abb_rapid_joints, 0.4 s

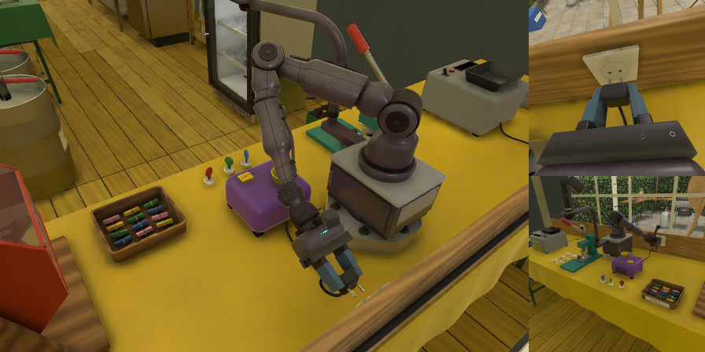R joints 60 75 57 133 12 17 58, 270 149 128, 0 90 -43, 100 0 0, 35. Camera 649 398 708, -47 -62 -63, -81 58 3
MoveAbsJ [59.5,75.3,57.5,132.6,12.2,17.2,57.6], vmax, fine, tool0;
g_MoveTo 35.3;

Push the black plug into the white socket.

MoveAbsJ [56.9,80.0,56.7,131.5,12.1,14.3,56.1], vmax, fine, tool0;
g_MoveTo 0.4;
